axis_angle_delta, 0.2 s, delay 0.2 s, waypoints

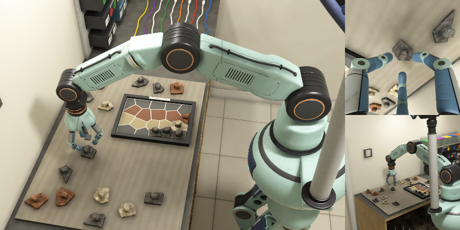R 646 63 76, -1 -1 -100, 100 8 -1, 44, tips 0 -30 147, 26 15 147, -26 15 146. Base. Camera 222 876 1145, 11 -67 -73, -99 -17 1

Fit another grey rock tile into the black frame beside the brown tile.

position: 0.2 0.0 -1.2; rotation: 0.27 -0.90 0.35 0.5; index: 0.0 0.0 -0.1; middle: 0.0 -0.1 0.0
base: 0.0 0.0 0.0
